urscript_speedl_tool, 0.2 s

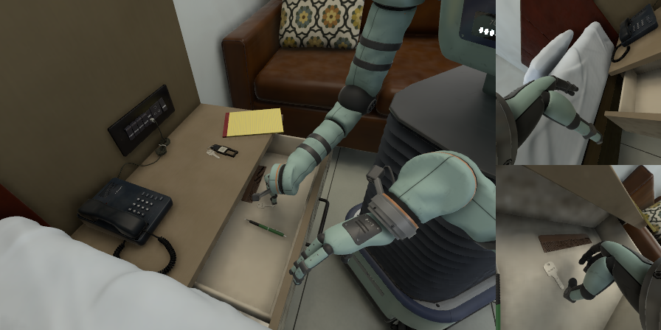R 3 650 520, -5 100 -1, -17 0 99, 20, tips 13 16 91, 14 62 92, 5 37 63. L 74 403 176, -31 94 -13, 87 34 35, 81, tips 13 10 103, 18 -89 104, 3 -89 105. Camera 681, -8 69 72, 99 11 0

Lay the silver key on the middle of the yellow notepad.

speedl(in_tool([0.003, 0.002, 0.002, -0.02, -0.02, 0.03]), a=5) # right
rq_move(190) # right
set_thumb([0.000, 0.000, 0.000]) # right
set_index([0.000, 0.000, 0.000]) # right
set_middle([0.000, 0.000, 0.000]) # right
speedl(in_tool([0.000, 0.000, 0.000, 0.00, 0.00, 0.00]), a=5) # left
rq_move(0) # left
set_thumb([0.000, 0.000, 0.000]) # left
set_index([0.000, 0.000, 0.000]) # left
set_middle([0.000, 0.000, 0.000]) # left
